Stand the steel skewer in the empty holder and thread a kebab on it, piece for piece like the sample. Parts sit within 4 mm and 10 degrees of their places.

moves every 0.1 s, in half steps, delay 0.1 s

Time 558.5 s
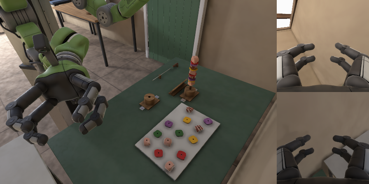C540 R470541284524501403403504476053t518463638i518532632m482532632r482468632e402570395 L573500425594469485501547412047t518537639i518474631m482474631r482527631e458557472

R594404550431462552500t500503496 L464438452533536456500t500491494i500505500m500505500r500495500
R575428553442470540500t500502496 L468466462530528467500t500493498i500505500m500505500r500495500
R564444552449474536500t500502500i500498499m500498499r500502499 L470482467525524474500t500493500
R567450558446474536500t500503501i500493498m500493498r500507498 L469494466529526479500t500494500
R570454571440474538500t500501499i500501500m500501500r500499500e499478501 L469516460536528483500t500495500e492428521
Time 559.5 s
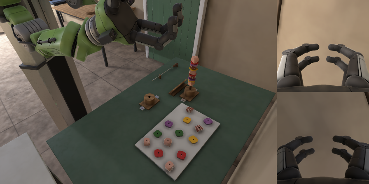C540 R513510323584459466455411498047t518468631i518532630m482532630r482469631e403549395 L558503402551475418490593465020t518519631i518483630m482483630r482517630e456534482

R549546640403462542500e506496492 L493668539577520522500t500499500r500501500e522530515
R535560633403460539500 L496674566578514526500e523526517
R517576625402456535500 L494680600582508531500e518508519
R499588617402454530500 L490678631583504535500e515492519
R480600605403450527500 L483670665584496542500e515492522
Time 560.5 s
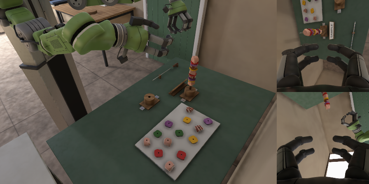C540 R513555378576535554449482584047t518468631i518532630m482532630r482469631e406547392 L547586468515594469439534572020t518518631i518482631m482482631r482518631e461538493

R454558506457464512500 L460532628547490525500
R464540503470474509500 L467518595536492519500
R477524499481484506500 L479508554521494511500
L490502522510498505500
hold
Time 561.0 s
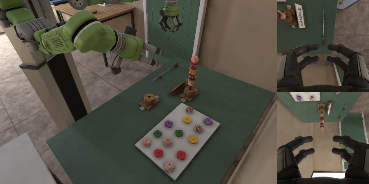C540 R504567380559557557431500572047t518468631i518532630m482532630r482469631e408547391 L539593494500600499430501572020t518518631i518482631m482482631r482518631e462536496

hold
hold
hold
R497498503
R494498503 L494498500
hold
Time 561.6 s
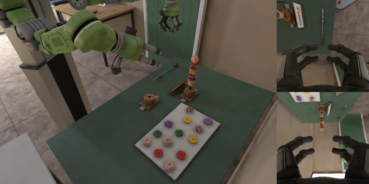C540 R504567380559557557431500572047t518468631i518532630m482532630r482469631e408547391 L539593494500600500431500572020t518518631i518482631m482482631r482518631e462536495

hold
hold
L497500500
R499506501e501508499 L497506500e503508500
R499516501e501518499 L499516501e503518500
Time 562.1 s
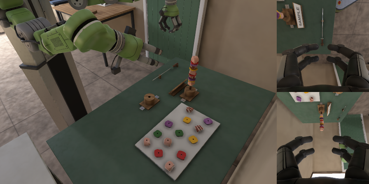C540 R504567380559557557431500572047t518468631i518532630m482532630r482469631e408547391 L539593494500600500431500572020t518518631i518482631m482482631r482518631e462536495

R497526500e501530499 L499526501e503528500
R497536500e501538499 L497536500e503536500
R497546500e500544500 L497544500e501544499
R499552501e500548500 L497552500e501550499
R499554501e500550500 L499554501e503550500
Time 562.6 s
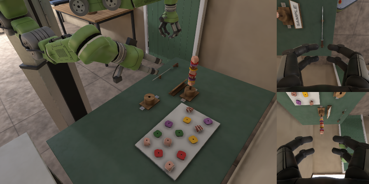C540 R504577380559557557431500572047t518468631i518532630m482532630r482469631e407555392 L539602494500600500431500572020t518518631i518482631m482482631r482518631e462544495

R499550501e500548500 L499552501e503548500
R497544500e501546499 L499546501e503546500
R497542500e501546499 L497542500e501546499
R497542500e501546499 L497542500e501546499
R497544500e501546499 L497544500e503546500
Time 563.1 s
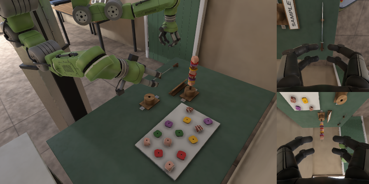C540 R504591380559557557431500572047t518468631i518532630m482532630r482469631e407570392 L539617494500600500431500572020t518518631i518482631m482482631r482518631e462559495

R497544500e501546499 L499544501e503546500
R499546501e501546499 L500544500e503546500
R499546501e501546499 L499544499e503546500
R499544501e501546499 L497544500e501546499
R497542500e501546499 L497544500e500546500
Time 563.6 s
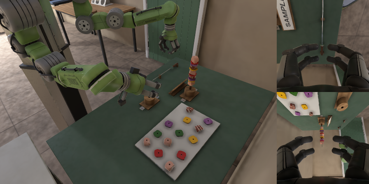C540 R504602380559557557431500572047t518468631i518532630m482532630r482469631e407579392 L539628494500600500431500572020t518518631i518482631m482482631r482518631e462569495

R497542500e501546499 L499542501e503544500
R497544500e501544499 L499542501e503544500
R499544501e500544500 L499544501e503544500
R499542501e500544500 L497544500e501544499
R499542501e501544499 L497542500e501544499
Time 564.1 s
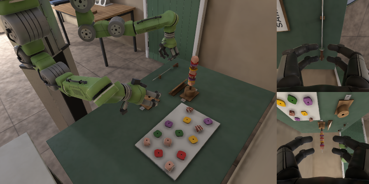C540 R504615380559557557431500572047t518468631i518532630m482532630r482469631e407594392 L539641494500600500431500572020t518518631i518482631m482482631r482518631e462583495

R497542500e501544499 L497540500e501544499
R499538499e501542499 L499538501e503542500
R499532499e501538499 L499532501e503538500
R499524501e501532499 L500524500e503530500
R499514501e501520499 L499512499e503518500
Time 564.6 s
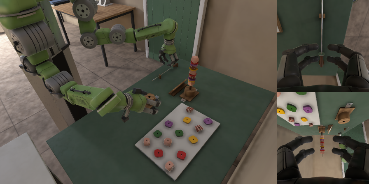C540 R504623380559557557431500572047t518468631i518532630m482532630r482469631e408602391 L539649494500600500431500572020t518518631i518482631m482482631r482518631e462591495

R497504500
hold
hold
R499500501
hold
L500506500
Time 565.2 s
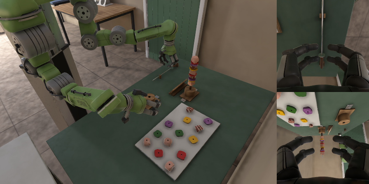C540 R504624380559557557431500572047t518468631i518532630m482532630r482469631e408605391 L539650494500600500431500572020t518518631i518482631m482482631r482518631e462594495

L500522497
L502534496500498500500
L500538497
L500534500
L497532500e499522499
